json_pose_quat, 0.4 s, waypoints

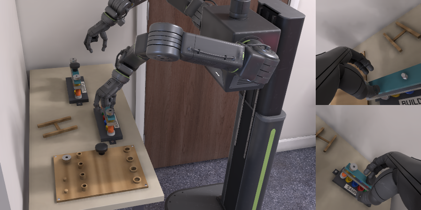R 493 -312 213, 0 1 -100, 100 0 0, 35, tips 13 15 104, 20 63 105, 5 63 105, -8 34 55, -18 33 50. L 504 -34 109, 0 1 -100, -95 -31 0, 30, tips 12 -18 104, 20 -60 105, 6 -61 105, -8 -33 55, -18 -33 50. Base. Camera 665 1125 856, -25 -81 -53, -96 27 4
{"right": {"position": [0.493, -0.312, 0.213], "rotation": [0.003, -0.706, -0.708, -0.001], "gripper": 0.035, "thumb": [0.013, 0.015, 0.104], "index": [0.020, 0.063, 0.105], "middle": [0.005, 0.063, 0.105], "ring": [-0.008, 0.034, 0.055], "little": [-0.018, 0.033, 0.050]}, "left": {"position": [0.504, -0.034, 0.109], "rotation": [0.002, -0.809, 0.588, 0.002], "gripper": 0.030, "thumb": [0.012, -0.018, 0.104], "index": [0.020, -0.060, 0.105], "middle": [0.006, -0.061, 0.105], "ring": [-0.008, -0.033, 0.055], "little": [-0.018, -0.033, 0.050]}, "base": [0.000, 0.000, 0.000]}

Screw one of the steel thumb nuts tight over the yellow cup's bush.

{"right": {"position": [0.494, -0.311, 0.214], "rotation": [0.001, -0.702, -0.712, 0.000], "middle": [0.006, 0.064, 0.105], "little": [-0.018, 0.033, 0.049]}, "left": {"position": [0.493, 0.021, 0.109], "rotation": [0.000, -0.807, 0.591, -0.003], "thumb": [0.013, -0.018, 0.105]}}
